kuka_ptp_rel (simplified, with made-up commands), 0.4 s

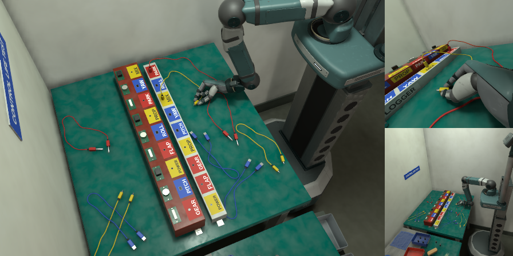R joints 22 88 115 -91 72, 493 -135 14, 84 28 -47, 32 -95 0, 1, tips 15 35 124, 16 56 126, 6 45 65. Torso joints 782. Base. Camera 879 729 1226, -21 -51 -83, -92 38 0

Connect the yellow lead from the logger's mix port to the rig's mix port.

PTP_REL {A1 0.01, A2 -3.20, A3 3.35, A4 -0.14, A5 0.00}
GRIP(0.0)
SET_thumb({thumb_x -0.3, thumb_y -5.1, thumb_z 1.8})
SET_index({index_x -1.1, index_y 6.2, index_z 2.8})
SET_middle({middle_x 0.0, middle_y -0.7, middle_z 0.2})
